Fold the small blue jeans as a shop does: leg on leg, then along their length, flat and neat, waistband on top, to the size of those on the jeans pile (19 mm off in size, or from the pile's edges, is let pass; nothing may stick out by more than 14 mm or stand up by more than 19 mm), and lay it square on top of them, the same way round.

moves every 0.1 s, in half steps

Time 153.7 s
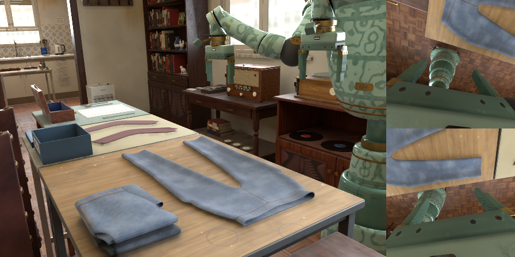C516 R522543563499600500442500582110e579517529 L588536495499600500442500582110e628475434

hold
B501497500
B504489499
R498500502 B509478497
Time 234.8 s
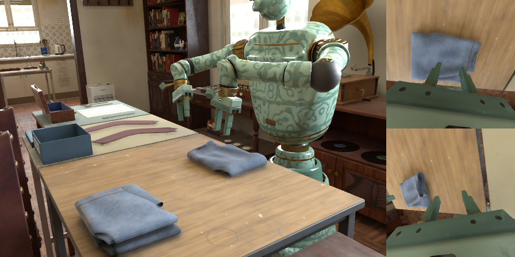C516 R487586597504587451454545577052e490541698 L520583532483598506449486585043e590533493

R521506456490500497500 L540500452516498516500
R521506458490500497500 L538500452516498516500
R521508458490502497500 L535498454514498516505
R521508458490502497500 L535498456514498516500
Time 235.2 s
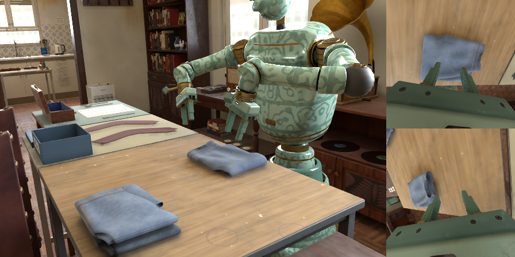C516 R491588588506583445456551573052e489546691 L529583522471594517450470582048e611536487

R521508460490500497500 L535500458516498516500
R520508462490500497500 L533502459516498516500
R520508462490502497500 L530506461516498516500
R520508464491502495500 L528512463518498516500
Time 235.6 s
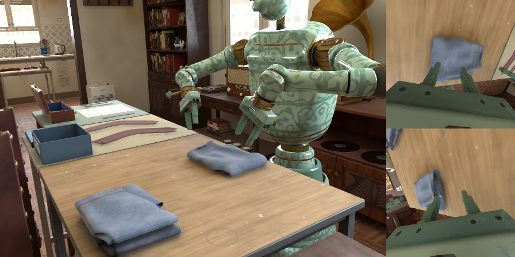C516 R496590579508579439458558570052e489550686 L536584513460587528454454576048e628537487

R518508466491502495500 L528516465516496516503
R516506468490500497500 L526518469514496516500
R517508472492500497500 L523520470515498514500
R515508474492502497500 L521520472515498514500
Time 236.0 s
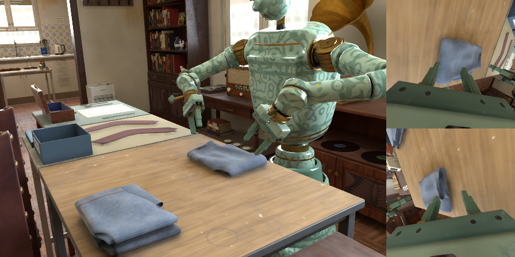C516 R499592572510575435460563566052e489555681 L541588506450578538458440569051e640537488

R513506475492502497500 L519518474513496511500
R512506479492500497500 L517516478509496511500
R510504487 L512512485507498509500
R505500494
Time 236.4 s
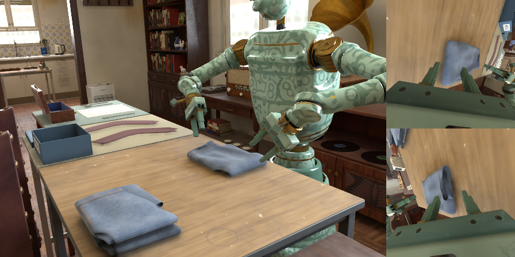C516 R501593568511572432461567564052e490558679 L544592501444571542462433563051e645537490

L502500498
hold
hold
R507504495495496493500
R511510487489492487503
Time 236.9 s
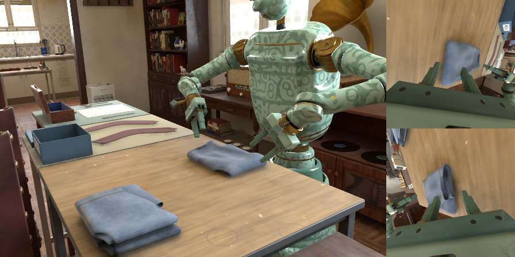C516 R503594567515570430462570561054e491559678 L544592501444572542462433563051e645537490

R514514485488492485500
R516512486490492485500
R516512486490490483500
R516512486490490483503
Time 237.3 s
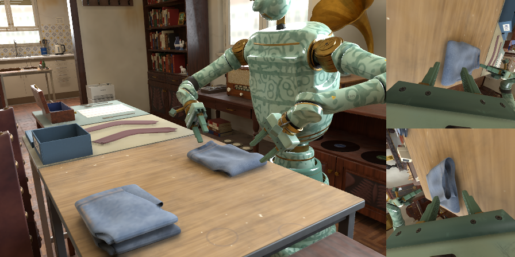C516 R506597564529561426468579553058e493563677 L544592501444572542462433563051e645537490

R516510486490490485500
R516510486489492487500
R511510489491494489500
R509508491493494491500
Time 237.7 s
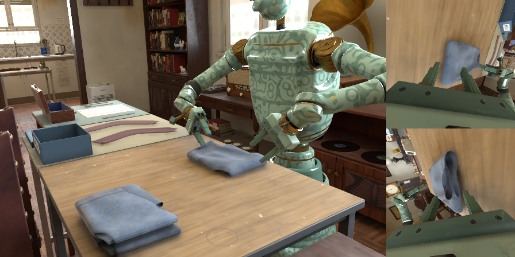C516 R509599561539553424473585545058e495567675 L544592501444572542462433563051e645537490

R507506491495494493500
R505508491495494493500
R507508493495494493500
R507506493496496496500
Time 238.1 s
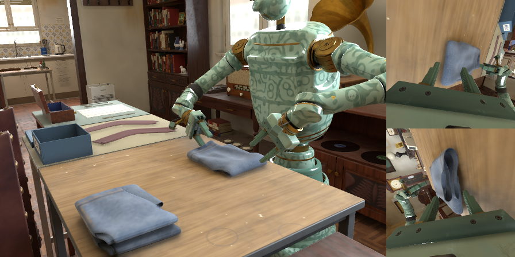C516 R510601559545548424475588541058e497570673 L544592501444572542461433563051e645537490

R505502491498498498500
R505500491
R505500492
R507500493
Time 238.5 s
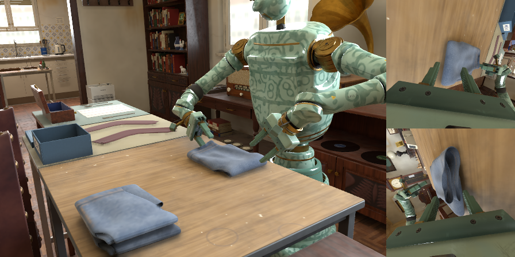C516 R511601557546547424475588540058e498571670 L544592501444572542461433563051e645537490

R507498491
R507498491
hold
hold
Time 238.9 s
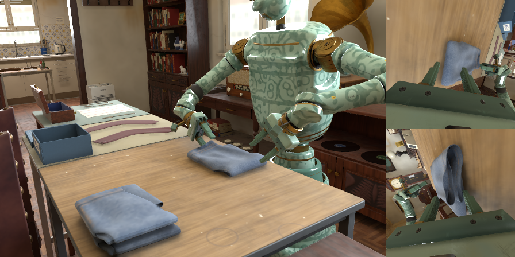C516 R512601555546547424475588540058e498572669 L544592501444572542462433563051e645537490

R500498500
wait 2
R502492500
R502486500
R500484498
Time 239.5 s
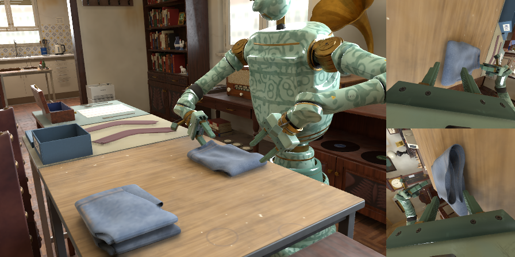C516 R512600555545547424475588540058e497571669 L544592501444572542462433563051e645537490

R502486498
R504488496
R505492492
R507492491
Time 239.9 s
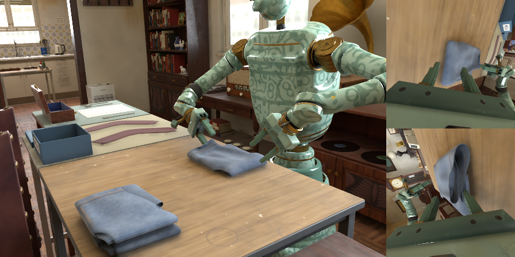C516 R513597554545547424475588540058e497570668 L544592501444572542462433563051e645537490

R507494491
R507496489
R507498489
R507498489
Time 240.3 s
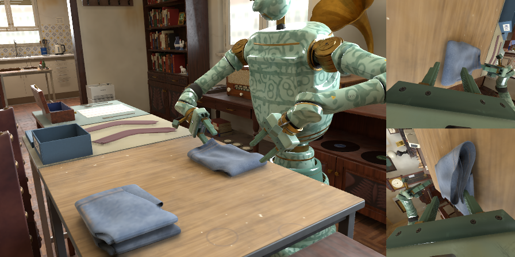C516 R514597551546547425475588540058e497570666 L544592501444572542461433563051e645537490

R507498491
R507498491
R507498491
R505500494
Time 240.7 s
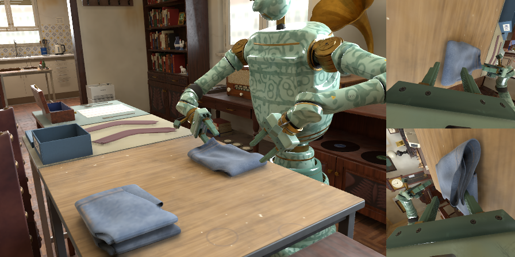C516 R516596549546547424475588540058e497570664 L544592501444572542462433563051e645537490

R502500498
hold
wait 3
R502502502500500500494
R503504506500500500488
